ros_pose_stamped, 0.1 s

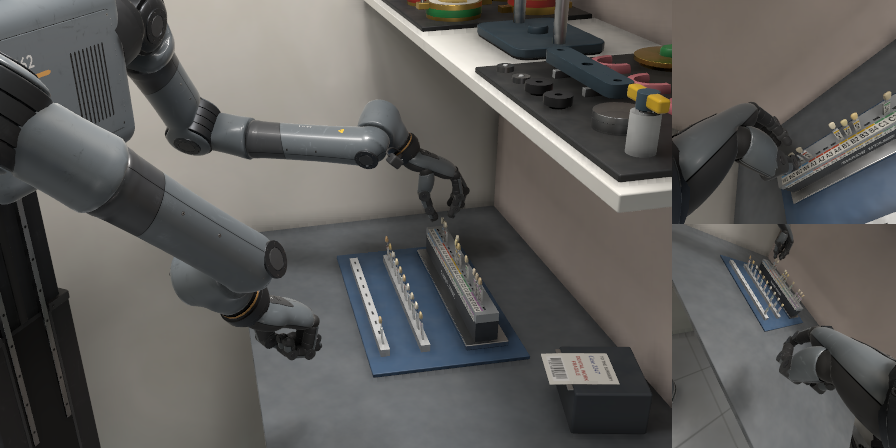R 442 -18 157, 1 0 -100, 46 89 0, 0, tips 36 77 95, 30 110 121, 6 41 65, -13 37 59. L 483 562 141, 7 5 -100, -82 -57 -8, 24, tips 23 -30 124, 25 -64 125, 6 -76 125, -15 -76 121. Base. Camera 890 -783 804, -38 81 -44, 91 41 -4
right_pose: {position: {x: 0.4422, y: -0.0176, z: 0.1573}, orientation: {x: 0.236, y: 0.972, z: 0.000, w: 0.003}}
right_gripper: {position: 0.0000}
right_thumb: {thumb_x: 0.0356, thumb_y: 0.0770, thumb_z: 0.0948}
right_index: {index_x: 0.0295, index_y: 0.1101, index_z: 0.1209}
right_middle: {middle_x: 0.0056, middle_y: 0.0405, middle_z: 0.0646}
right_ring: {ring_x: -0.0130, ring_y: 0.0374, ring_z: 0.0594}
left_pose: {position: {x: 0.4832, y: 0.5616, z: 0.1412}, orientation: {x: -0.887, y: 0.460, z: -0.019, w: 0.036}}
left_gripper: {position: 0.0238}
left_thumb: {thumb_x: 0.0234, thumb_y: -0.0297, thumb_z: 0.1242}
left_index: {index_x: 0.0251, index_y: -0.0644, index_z: 0.1247}
left_middle: {middle_x: 0.0056, middle_y: -0.0758, middle_z: 0.1248}
left_ring: {ring_x: -0.0152, ring_y: -0.0761, ring_z: 0.1211}
base: {forward: 0.0000, left: 0.0000, turn_left: 0.000}

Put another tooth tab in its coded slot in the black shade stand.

right_pose: {position: {x: 0.4422, y: -0.0181, z: 0.1574}, orientation: {x: 0.236, y: 0.972, z: 0.001, w: 0.004}}
right_index: {index_x: 0.0294, index_y: 0.1101, index_z: 0.1209}
right_middle: {middle_x: 0.0056, middle_y: 0.0403, middle_z: 0.0650}
right_ring: {ring_x: -0.0128, ring_y: 0.0373, ring_z: 0.0594}
left_pose: {position: {x: 0.4811, y: 0.5205, z: 0.1524}, orientation: {x: -0.887, y: 0.460, z: -0.018, w: 0.035}}
left_gripper: {position: 0.0236}
left_thumb: {thumb_x: 0.0232, thumb_y: -0.0293, thumb_z: 0.1241}
left_index: {index_x: 0.0248, index_y: -0.0651, index_z: 0.1248}
left_middle: {middle_x: 0.0056, middle_y: -0.0754, middle_z: 0.1248}
left_ring: {ring_x: -0.0157, ring_y: -0.0761, ring_z: 0.1211}
